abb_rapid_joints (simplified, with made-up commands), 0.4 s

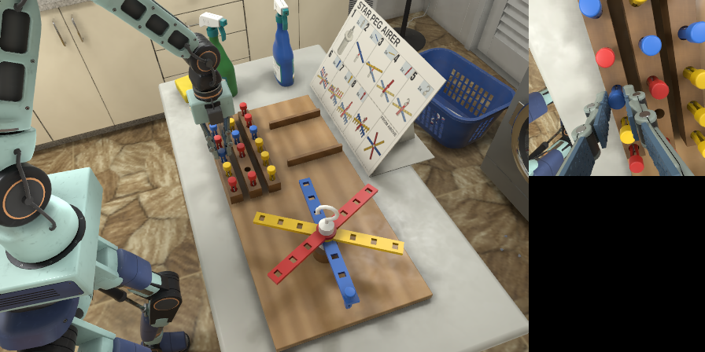R joints -50 30 -18 116 16 36 104, 385 247 93, 0 0 -100, 99 13 0, 19. Torso joints 397. Base. Camera 419 -509 843, 6 65 -76, 98 -18 -8
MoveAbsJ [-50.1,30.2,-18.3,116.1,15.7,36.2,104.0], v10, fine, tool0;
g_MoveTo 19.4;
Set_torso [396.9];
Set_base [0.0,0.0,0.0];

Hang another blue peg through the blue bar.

MoveAbsJ [-51.2,24.8,-20.7,115.2,12.9,42.2,105.3], v150, fine, tool0;
g_MoveTo 0.0;
Set_base [0.0,0.1,0.0];
